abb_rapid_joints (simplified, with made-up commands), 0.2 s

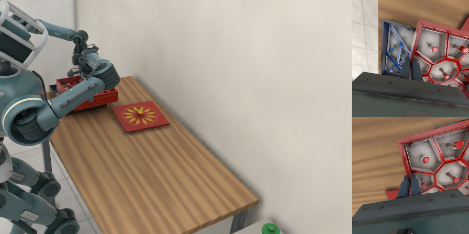R joints 114 0 -104 90 -65 78 83, 381 78 129, -2 -1 -100, -2 100 -1, 6. L joints 123 61 -120 110 -76 84 45, 425 296 125, 1 -1 -100, 2 -100 1, 6. Torso joints 300. Base. Camera -184 -1435 1103, 48 69 -55, 85 -52 9
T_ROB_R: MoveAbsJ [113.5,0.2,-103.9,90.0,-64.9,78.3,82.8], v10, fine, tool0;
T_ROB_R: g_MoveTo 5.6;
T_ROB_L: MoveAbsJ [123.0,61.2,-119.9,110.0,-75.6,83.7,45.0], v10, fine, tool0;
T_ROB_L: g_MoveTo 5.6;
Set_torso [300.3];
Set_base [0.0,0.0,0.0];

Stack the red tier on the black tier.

T_ROB_R: MoveAbsJ [113.0,-7.6,-102.5,81.5,-64.0,78.4,83.1], v300, fine, tool0;
T_ROB_R: g_MoveTo 0.0;
T_ROB_L: MoveAbsJ [124.8,67.2,-121.1,108.1,-77.7,87.2,37.9], v300, fine, tool0;
T_ROB_L: g_MoveTo 0.0;
Set_base [0.0,0.1,0.0];
